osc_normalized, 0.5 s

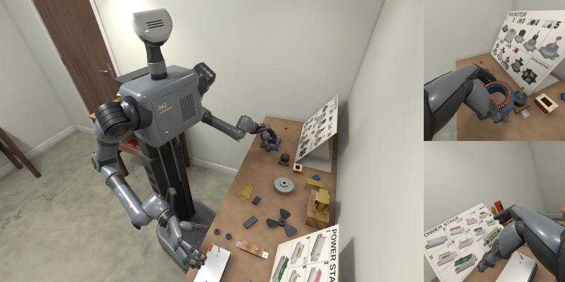R 463 -239 211, 77 50 -39, 61 -76 22, 96, tips 17 -13 122, 29 106 123, 6 107 125, -18 107 121. L 327 440 125, 52 9 -85, 18 -98 1, 80, tips 17 0 124, 28 -96 125, 6 -97 125, -14 -43 56. Base. Camera 746 -434 897, -56 55 -62, 74 67 -7

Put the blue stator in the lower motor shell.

[0.000, 0.000, 0.000, 0.000, 0.000, 0.000, -1.00, 0.000, 0.000, 0.000, 0.000, 0.000, 0.000, 0.000, 0.000, 0.000, 0.000, 0.000, 0.000, -0.255, 0.609, -0.093, -0.019, 0.019, 0.434, -0.36, 0.000, 0.000, 0.000, 0.000, 0.000, 0.000, 0.000, 0.000, 0.000, 0.000, 0.000, 0.000, 0.000, 0.000, 0.000]
